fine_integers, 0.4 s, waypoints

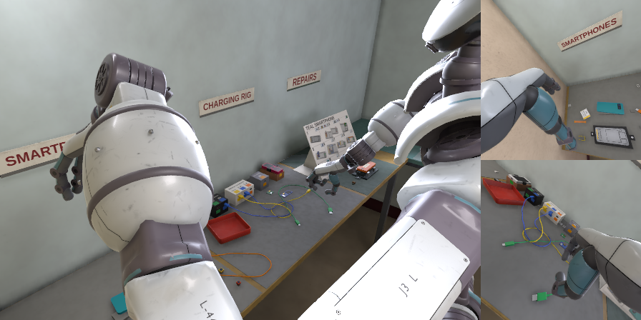R 374 -467 84, 7 -1 -100, 99 -8 7, 19, tips 24 31 134, 25 85 135, 9 54 92. L 621 414 488, 0 0 -100, -99 -17 1, 119, tips 22 14 152, 30 -130 154, 6 -130 154. Base. Camera 137 771 825, 41 -80 -44, -89 -46 0
37414,-46684,8447,22659,20936,618,1882,2443,3077,13353,2539,8550,13538,878,5447,9244,62089,41387,48809,23959,-20224,-7,11900,2154,1365,15191,2991,-12959,15360,582,-13010,15449,0,0,0

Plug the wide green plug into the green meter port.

32777,-47213,3400,18062,25211,864,1864,2444,3059,13408,2531,8524,13530,878,5448,9256,62102,41396,48810,23966,-20225,-20,11900,2154,1365,15191,2991,-12959,15360,582,-13010,15449,-1,2,0
